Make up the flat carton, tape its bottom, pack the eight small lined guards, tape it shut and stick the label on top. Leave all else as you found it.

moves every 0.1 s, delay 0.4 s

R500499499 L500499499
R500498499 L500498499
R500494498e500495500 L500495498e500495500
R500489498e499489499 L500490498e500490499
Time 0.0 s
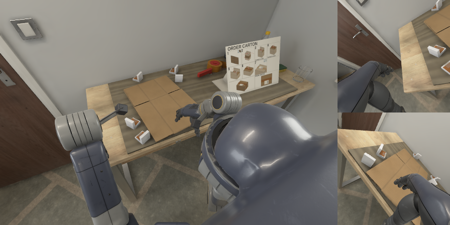C547 R519630345500600500430500571096t515488623i521606624m504606625r487607622l472604602e542635278 L439612312500600500571500429096t515512623i521394624m504394625r487393622l472396602e480614243 E455547

R500485499e499484499 L500485498e500485499
R500481499e500481500 L500480498e500481500
R500476499e502479502 L500476499e500478502
R500472498e505477505 L500472499e500476504
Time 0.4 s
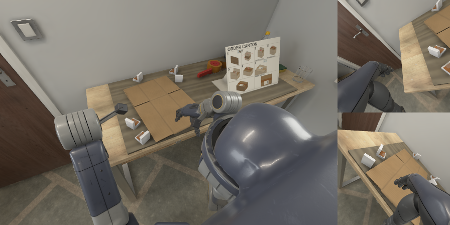C547 R519629345500600500430500571096t515488623i521606624m504606625r487607622l472604602e543635278 L439612312500600500571500429096t515512623i521394624m504394625r487393622l472396602e480615243 E455547

R500475498e503478503 L500475499e500477502
R500477499e501479501 L500478498e500479501
R500478499e501479501 L500479498e500479500
R500478498e501479500 L500478498e500479500
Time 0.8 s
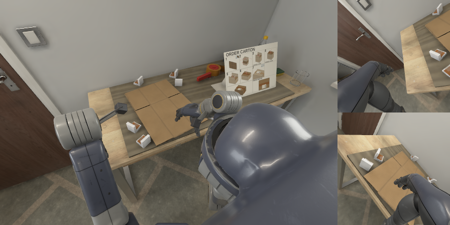C547 R519629345500600500430500571096t515488623i521606624m504606625r487607622l472604602e543636279 L439611312500600500571500429096t515512623i521394624m504394625r487393622l472396602e480615243 E455547

R500480498e499480499 L500480499e500479500
R500479499e500480500 L500479499e500480500
R500480499e499480500 L500480499e500480500
R500479498e500480500 L500479498e500479500
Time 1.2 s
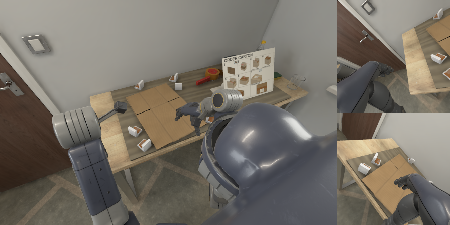C547 R519628345500600500430500571096t515488623i521606624m504606625r487607622l472604602e544635280 L439610312500600500571500429096t515512623i521394624m504394625r487393622l472396602e480614244 E455547

R500480498e500480499 L500480498e500480499
R500479499e500479500 L500479498e500480500
R500478499e500479501 L500479498e500479500
R500478498e500479500 L500478499e500479500
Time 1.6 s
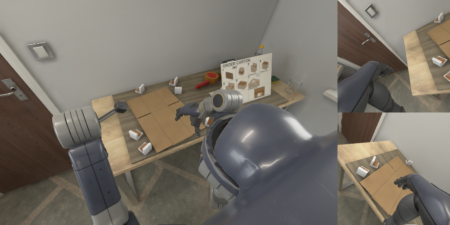C547 R520628345500600500430500571096t515488623i521606624m504606625r487607622l472604602e544635279 L439610312500600500571500429096t515512623i521394624m504394625r487393622l472396602e480614244 E455547

R500479498e500479499 L500479499e500479500
R500479498e500479500 L500479498e500479500
R500478499e500479501 L500479498e500479500
R500478499e500479501 L500478498e500479500
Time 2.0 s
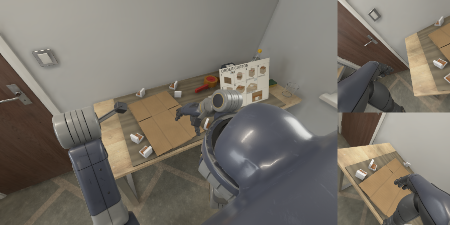C547 R520628345500600500430500571096t515488623i521606624m504606625r487607622l472604602e544635279 L439610312500600500571500429096t515512623i521394624m504394625r487393622l472396602e480614244 E455547

R500479498e500479499 L500479498e500479500
R500480498e500480499 L500479498e500480500
R500481498e498481498 L500482498e500481499
R500485498e495482495 L500486499e500483497
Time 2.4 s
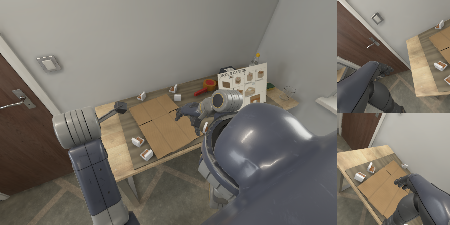C547 R520628345500600500430500571096t515488623i521606624m504606625r487607622l472604602e544635279 L439610312500600500571500429096t515512623i521394624m504394625r487393622l472396602e480615244 E455547

R500490499e496487496 L500491499e500489497
L500495498
L500498498
R500499498
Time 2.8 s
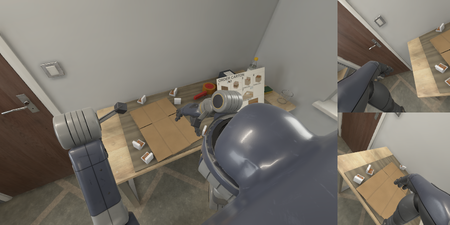C547 R520629345500600500430500571096t515488623i521606624m504606625r487607622l472604602e543635279 L439611312500600500571500429096t515512623i521394624m504394625r487393622l472396602e480615244 E455547

hold
hold
L488491491505505502500
L475483484509509505500
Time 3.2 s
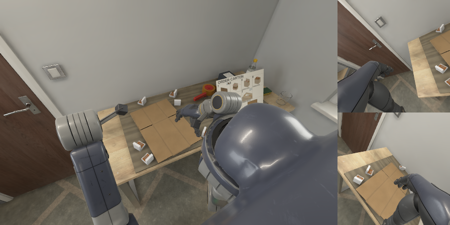C547 R520630345500600500430500571096t515488623i521606624m504606625r487607622l472604602e542635278 L439612312500600500571500429096t515512623i521394624m504394625r487393622l472396602e480614243 E455547

L469480481511511505500
L470481481511511505500
L470481482510511506500
L471481482510511506500
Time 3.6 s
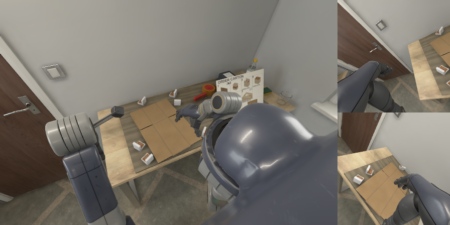C547 R519630345500600500430500571096t515488623i521606624m504606625r487607622l472604602e542635277 L435609310498600504567505426096t515512623i521394624m504394625r487393622l472396602e479615242 E455547

L471482482510511505500
L471482482510511505500
L470481482511511505500e482495511
L470481482511511505500
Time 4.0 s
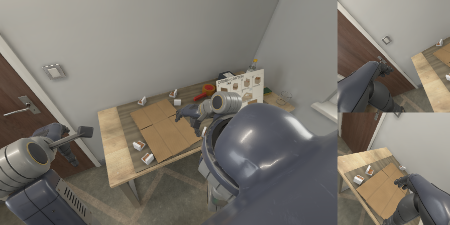C547 R520630345500600500430500571096t515488623i521606624m504606625r487607622l472604602e542635278 L422601304492597521552522418096t515512623i521394624m504394625r487393622l472396602e473619241 E455547

L470482482510511505500
L470483482510511505500
L470482483511511505500
L472483484510510505500
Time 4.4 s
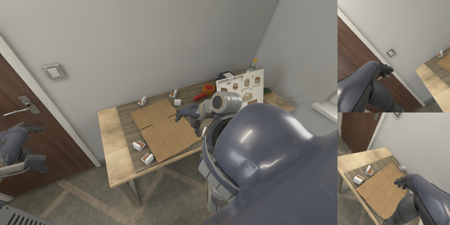C547 R520630345500600500430500571096t515488623i521606624m504606625r487607622l472604602e542635278 L409593297489592538536539415096t515512623i521394624m504394625r487393622l472396602e465619244 E455547

L483489489506506503500
L495496495
hold
hold
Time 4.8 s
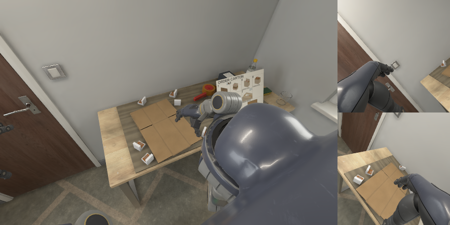C547 R520630345500600500430500571096t515488623i521606624m504606625r487607622l472604602e542635278 L398586292489585551520553417096t515512623i521394624m504394625r487393622l472396602e453614250 E455547

hold
hold
L500499497
L500499497
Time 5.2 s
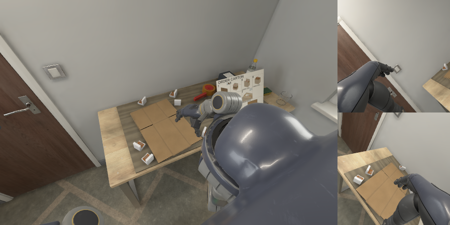C547 R520630345500600500430500571096t515488623i521606624m504606625r487607622l472604602e542635278 L393583289490582556514557419096t515512623i521394624m504394625r487393622l472396602e447612252 E455547

hold
hold
hold
Le494506494
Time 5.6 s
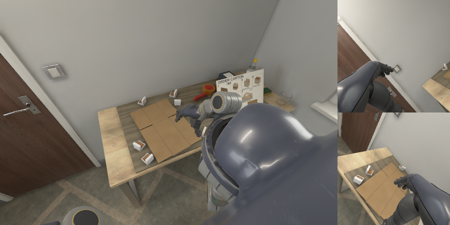C547 R520630345500600500430500571096t515488623i521606624m504606625r487607622l472604602e542635278 L393583289490582556514557419096t515512623i521394624m504394625r487393622l472396602e447612252 E455547

Le487514485
Le483517479
Le483516478
Le484514478
Le484512478
Le489508484
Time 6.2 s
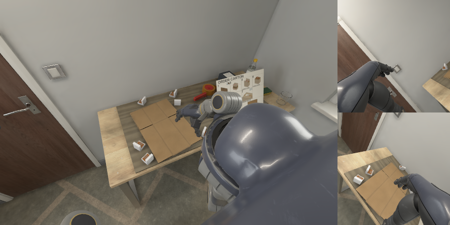C547 R520630345500600500430500571096t515488623i521606624m504606625r487607622l472604602e542635278 L393583289490582556514557419096t515512623i521394624m504394625r487393622l472396602e444615249 E455547

hold
hold
R503481500505501505500e501499506
R506463501510502509500
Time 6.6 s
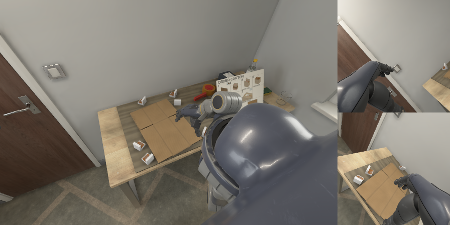C547 R520630345500600500430500571096t515488623i521606624m504606625r487607622l472604602e543635278 L393583289490582556514557419096t515512623i521394624m504394625r487393622l472396602e437621239 E455547

R506457501512502510500
R507457501512502511500e507497514
R507457502512502511500e507496514
R506458502512502511500e512495512
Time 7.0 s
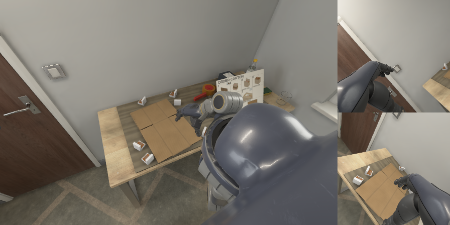C547 R520627345497600503430496571096t515488623i521606624m504606625r487607622l472604602e543635279 L393583289490582556514557419096t515512623i521394624m504394625r487393622l472396602e436622237 E455547

R506458502512502511500
R506458501512502511500
R506458501512502511500
R505461501511502511500
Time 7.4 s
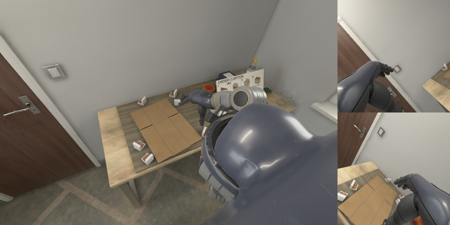C547 R522608347482596521435472571096t515488623i521606624m504606625r487607622l472604602e546633285 L393583289490582556514557419096t515512623i521394624m504394625r487393622l472396602e436622237 E455547

R503475500507501507500
hold
hold
hold
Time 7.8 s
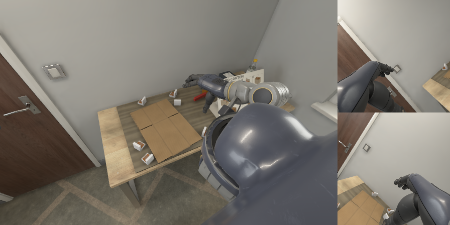C547 R524589349468587538443450566096t515488623i521606624m504606625r487607622l472604602e552630290 L393583289490582556514557419096t515512623i521394624m504394625r487393622l472396602e436622237 E455547

hold
hold
R501499497
hold
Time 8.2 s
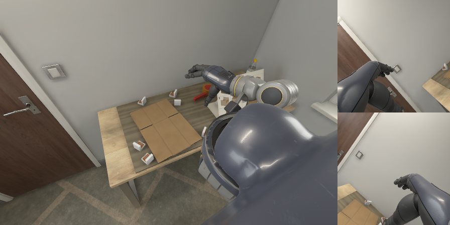C547 R525583350463582544447443563096t515488623i521606624m504606625r487607622l472604602e554629291 L393583289490582556514557419096t515512623i521394624m504394625r487393622l472396602e436622238 E455547

hold
hold
E497501
E489503
E485505
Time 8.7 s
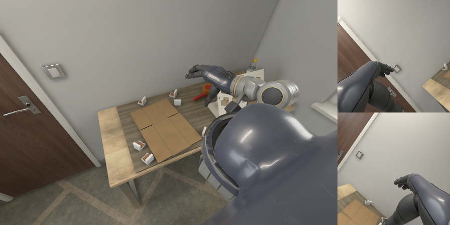C547 R525583350463582544447443563096t515488623i521606624m504606625r487607622l472604602e554629291 L393583289490582556514557419096t515512623i521394624m504394625r487393622l472396602e436622238 E455547

E487504
hold
hold
hold
hold
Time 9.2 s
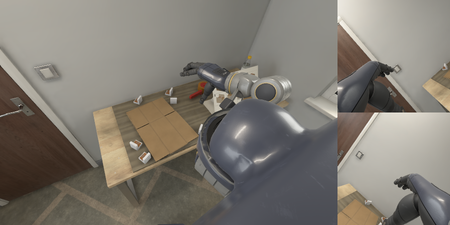C548 R520583351461582542445443561096t515488623i521606624m504606625r487607622l472604602e551628294 L391583285488582556517557420096t515512623i521394624m504394625r487393622l472396602e436622235 E453548

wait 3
B501496498
B503488495
B505480491
B506473487
B508466484
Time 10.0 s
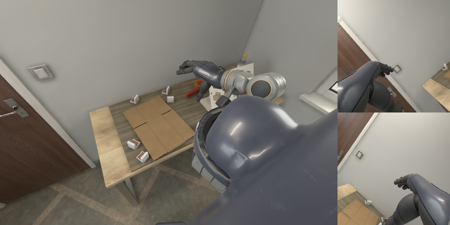C548 R517583351461582541444443560096t515488623i521606624m504606625r487607622l472604602e550628295 L390583283487582556519557420096t515512623i521394624m504394625r487393622l472396602e436622234 E452548

B509459481
B510454479
B511449477
B512445475
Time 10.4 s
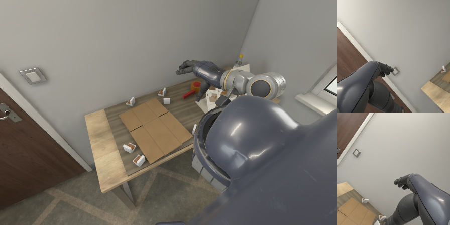C548 R518582352461582542443443559096t515488623i521606624m504606625r487607622l472604602e551628296 L390583283487582556519557420096t515512623i521394624m504394625r487393622l472396602e437622235 E452548

B513442473
B513440472
B513439472
B513439472
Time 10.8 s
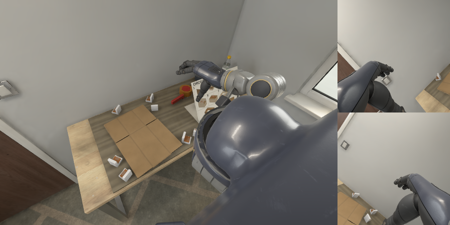C548 R517583351461582542443443560096t515488623i521606624m504606625r487607622l472604602e553628297 L390583283487582556519557420096t515512623i521394624m504394625r487393622l472396602e438622238 E452548

B513440472
B513441472
B512444474
B511448476
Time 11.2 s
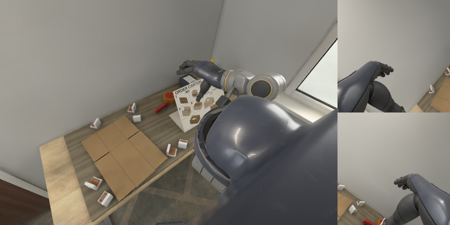C548 R518583351461582541443443560096t515488623i521606624m504606625r487607622l472604602e550628294 L390583283487582556519557420096t515512623i521394624m504394625r487393622l472396602e436622234 E452548

B510453478
B510458481
B509465484
B507471486
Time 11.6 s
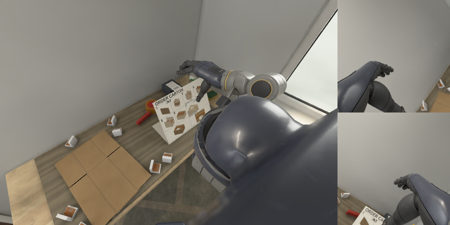C549 R518583351461582541444443560096t515488623i521606624m504606625r487607622l472604602e550628294 L390583283487582555519557420096t515512623i521394624m504394625r487393622l472396602e436622233 E452548

B505478489
B503486494
B501494497
R499498496501501500500
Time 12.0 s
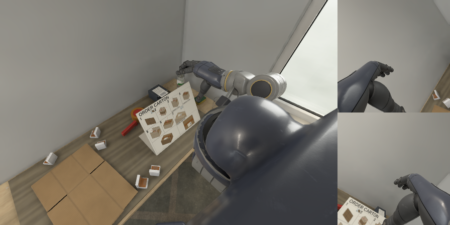C549 R517583351461582541444443560096t515488623i521606624m504606625r487607622l472604602e549628294 L390583282487582555519557420096t515512623i521394624m504394625r487393622l472396602e435622233 E452548

R499498496
hold
hold
hold
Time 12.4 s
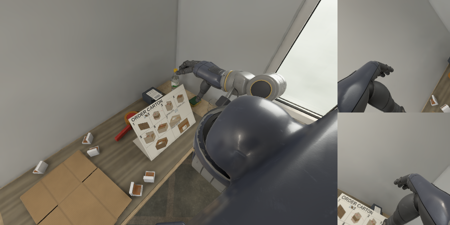C549 R517583350461582541444443560096t515488623i521606624m504606625r487607622l472604602e549628293 L390583282487582555519557420096t515512623i521394624m504394625r487393622l472396602e435621233 E452548

hold
hold
hold
hold
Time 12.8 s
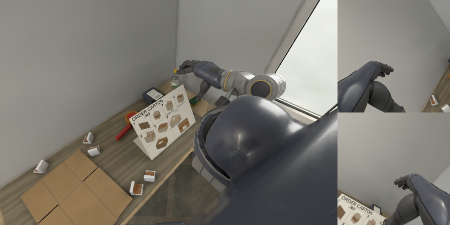C548 R518582351461582542444442560096t515488623i521606624m504606625r487607622l472604602e550629295 L390583283487582556519557420096t515512623i521394624m504394625r487393622l472396602e436622235 E452548

E501500
E515501
E541503
E572505
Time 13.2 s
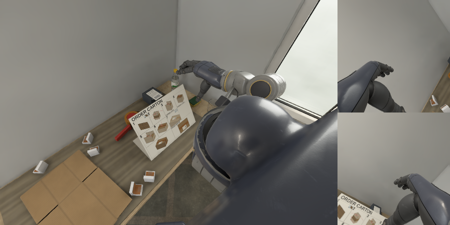C548 R517583351461582542444443560096t515488623i521606624m504606625r487607622l472604602e550629294 L390583283487582556519557420096t515512623i521394624m504394625r487393622l472396602e436622234 E452548

E591506
E591506
E569505
hold
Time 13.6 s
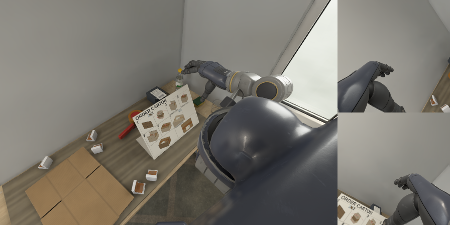C549 R525582350464582544448443563096t515488623i521606624m504606625r487607622l472604602e554628291 L393583290490582556514557419096t515512623i521394624m504394625r487393622l472396602e436621238 E455548

hold
hold
hold
hold
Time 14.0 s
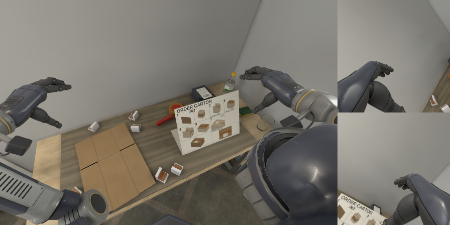C550 R568582333482582555474443578096t515488623i521606624m504606625r487607622l472604602e574628268 L424582324511582556484557420096t515512623i521394624m504394625r487393622l472396602e445621260 E477550

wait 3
L498498498
L496495498501499500500
L494492498503498501500e492500500
L492490498504498502500e488501498
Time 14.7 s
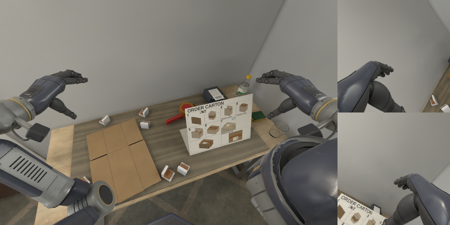C550 R574582329485582556479443579096t515488623i521606624m504606625r487607622l472604602e576628263 L430582328514582555479557421096t515512623i521394624m504394625r487393622l472396602e447621263 E480550

L489488497504497502500e486500499
L487485497505497502500e483499500
L486484496505497502500e480499499
L485483495505496502500e478499498
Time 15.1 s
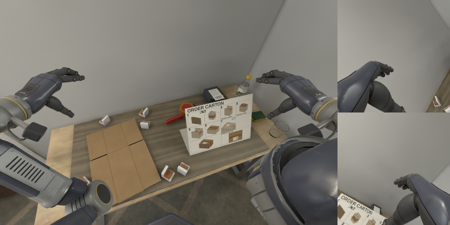C550 R574582329485582556479443579096t515488623i521606624m504606625r487607622l472604602e576628263 L428579328512581558480559422096t515512623i521394624m504394625r487393622l472396602e445620264 E480550

L484481494506496503500e476498496
L484481492506496504500e473498494
L484481491506496504500e471498491
L484483490506496504500e470498488
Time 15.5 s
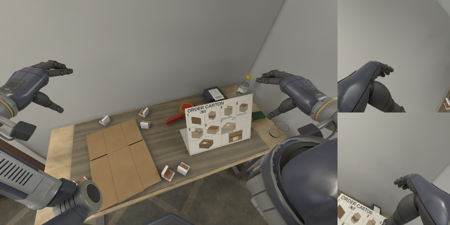C550 R574582329485582556479443579096t515488623i521606624m504606625r487607622l472604602e576628263 L422573328507577563481563425096t515512623i521394624m504394625r487393622l472396602e438620264 E480550

L485484489505496504500e470498485
L486486488504496504500e469497482
L487489488503497504500e469497479
L488493488502497503500e470497476
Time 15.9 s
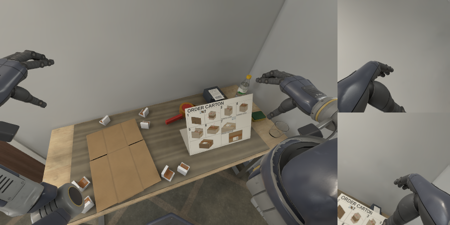C550 R574582329485582556479443579096t515488623i521606624m504606625r487607622l472604602e576628263 L415565325498571570482569430096t515512623i521394624m504394625r487393622l472396602e426619261 E480550

L489496487501497503500e472497473
L490499487500498502500e474497469
L490502487499498501500e476496467
L491506486498498501500e479496465
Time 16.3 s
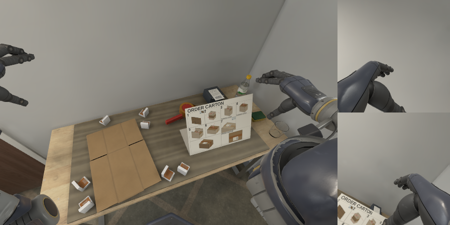C550 R574582329485582556479443579096t515488623i521606624m504606625r487607622l472604602e576628263 L409559321490567573481571432096t515512623i521394624m504394625r487393622l472396602e413618254 E480550

L492509486498498500500e482497463
L492512486497497498500e486496462
L492514486496497497500e489495462
L493515486496498497500e492495463
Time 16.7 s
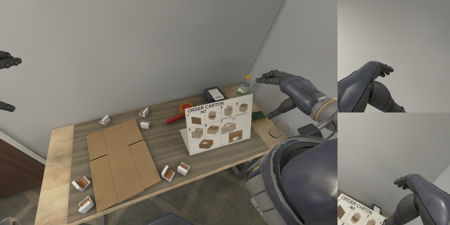C550 R574582329485582556479443579096t515488623i521606624m504606625r487607622l472604602e576628263 L404560316485568572482570431096t515512623i521394624m504394625r487393622l472396602e401616240 E480550

L493516486495498496500e495495464
L494517486495497495500e498495466
L495517486496497494500e500496467
L496516486496498494500e502496470
